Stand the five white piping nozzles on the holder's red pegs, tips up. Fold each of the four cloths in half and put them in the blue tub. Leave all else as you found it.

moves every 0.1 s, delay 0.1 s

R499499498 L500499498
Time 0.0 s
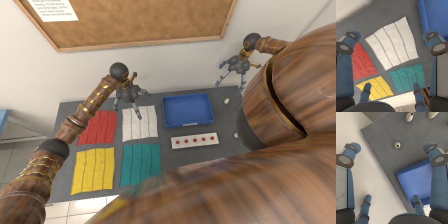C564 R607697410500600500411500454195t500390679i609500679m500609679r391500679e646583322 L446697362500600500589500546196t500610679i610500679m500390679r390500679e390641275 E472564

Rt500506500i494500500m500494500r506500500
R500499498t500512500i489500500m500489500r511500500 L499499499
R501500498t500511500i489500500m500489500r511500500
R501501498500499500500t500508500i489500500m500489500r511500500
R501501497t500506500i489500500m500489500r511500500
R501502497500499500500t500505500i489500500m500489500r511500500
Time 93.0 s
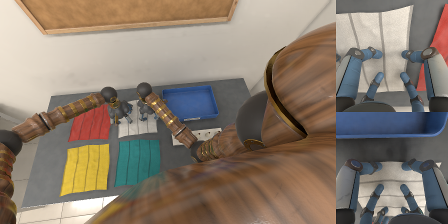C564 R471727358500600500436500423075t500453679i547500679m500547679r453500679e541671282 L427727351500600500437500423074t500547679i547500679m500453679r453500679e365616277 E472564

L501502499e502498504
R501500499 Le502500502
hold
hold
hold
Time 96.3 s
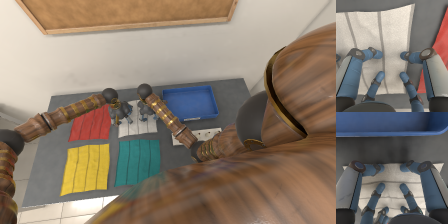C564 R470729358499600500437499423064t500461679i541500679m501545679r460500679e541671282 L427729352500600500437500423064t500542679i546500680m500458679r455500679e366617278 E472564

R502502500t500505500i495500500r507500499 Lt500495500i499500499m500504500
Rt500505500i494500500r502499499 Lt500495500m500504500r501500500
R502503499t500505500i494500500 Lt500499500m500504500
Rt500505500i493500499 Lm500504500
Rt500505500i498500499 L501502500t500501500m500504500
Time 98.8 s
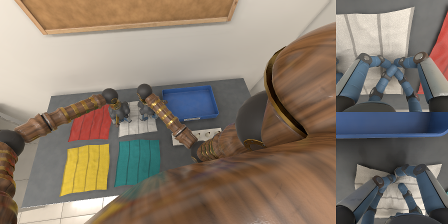C564 R471729358500600501436501423009t500505674i522500674m500533675r474500674e541671281 L427729351500600500437500423000t500522673i519500671m500504668r481500671e366617277 E472564

Rt500510497i487500493m500486494 Lt500499502m500499503r500500502
Rm500485494 Lt500497501i496500501m500503501r503500501
Rt500510495m500483492r509500495 Lt500496501i496500500m500505502r503500501
Ri488500493m500481491r510499495 Lt500495500i495500500m500506501r504500500
Ri487500493 Lt500495500i494500500m500506500r505500500
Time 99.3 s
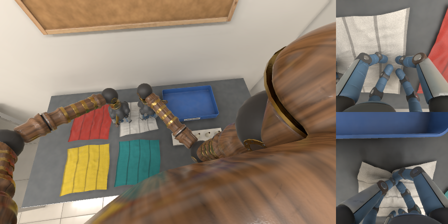C564 R471729359500600501436501423000t500510673i514500671m500530675r485501670e541671282 L427729351500600500437500423013t500525679i527500679m500493680r473500679e366617277 E472564

Rt500509494 Lt500495500i495500500m500500499r505500500
Rr510498494 Lt500495500i495500500r505500500
Rm500480489 Lt500495500i494500500m500499499r506500500
Lt500495500i494500500r506500500
Lt500495500i494500500r506500500
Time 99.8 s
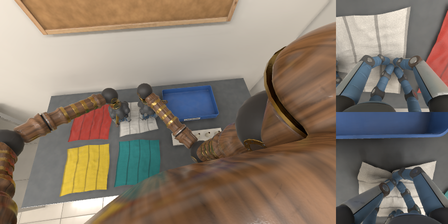C564 R471729359500600501436501423000t500510674i514500671m500530676r486501671e541671282 L427729351501600501437501423003t500517679i520500679m500494680r480500679e366617277 E472564

Lt500495500i494500500r506500500
Lt500495500i493500499r507500499
Lt500495500i495500499r507500499
Lt500494499i498501498r509501498
Lt500493499i498501498r509501498
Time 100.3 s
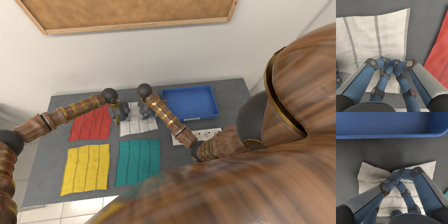C564 R471729359500600501436501423000t500511674i514500671m500530676r486501671e541671282 L427729351501600500437501423000t500510680i515499681m500493681r485499681e366617277 E472564

Lt500492500r504501498
Lt500489496i486500494m499513495r514501493
Lt500483488i474500486m499527487r525501484
Lt500476482i465500478m499538477r537501475
Lm499537476
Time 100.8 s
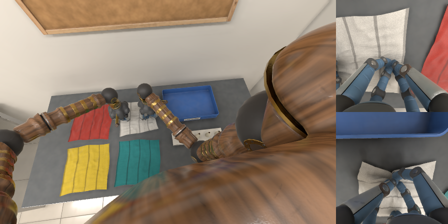C564 R471729359500600501436501423000t500511673i514500671m500530676r486501671e541671282 L427728352500600501437501423000t500508682i514501680m501494682r487500681e366617277 E472564

Lt500475483r535499476
hold
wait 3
L501501498t500485489i479497484m499522486r523499483
L501500498t500509497i507497496m499493498r492499497
L501499499t500534500i525497499m499462500r472498500
